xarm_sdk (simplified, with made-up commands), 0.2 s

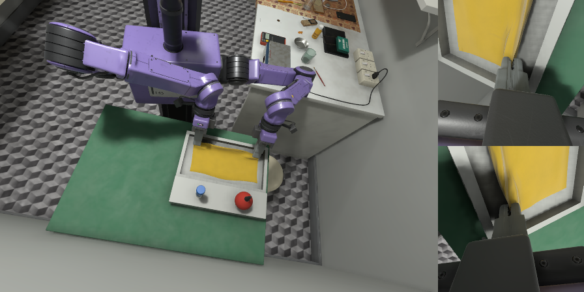R 347 83 28, 42 -11 -90, 87 -21 44, 2. L 400 304 28, 42 -10 -90, -88 21 -43, 2. Base. Camera 652 26 698, -39 18 -90, 8 98 16
right.set_servo_cartesian([346.7, 83.0, 27.9, 154.2, 0.2, 76.1])
right.set_gripper_position(22)
left.set_servo_cartesian([400.4, 303.5, 28.2, -154.3, -0.2, -103.6])
left.set_gripper_position(22)
base.move(0.0, 0.0, 0.0)

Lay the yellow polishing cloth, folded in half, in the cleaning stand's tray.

right.set_servo_cartesian([346.0, 83.1, 26.6, 154.2, 0.1, 76.1])
right.set_gripper_position(28)
left.set_servo_cartesian([399.2, 303.4, 26.4, -154.5, -0.1, -103.6])
left.set_gripper_position(28)
base.move(0.1, 0.0, 0.0)
